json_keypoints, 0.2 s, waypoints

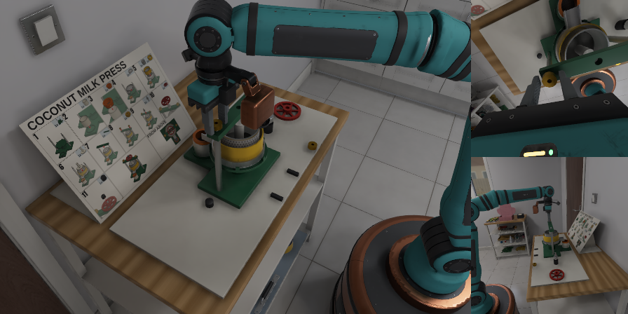R 612 389 257, -1 0 -100, 4 -100 0, 37. Camera 183 838 792, 44 -53 -72, -77 -64 0
{"arm": {"points": [612.7, 388.7, 376.8, 610.9, 417.1, 256.8, 613.2, 360.2, 256.8]}}

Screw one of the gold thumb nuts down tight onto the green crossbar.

{"arm": {"points": [612.7, 389.0, 376.6, 610.3, 417.0, 256.5, 613.5, 360.1, 256.7]}}
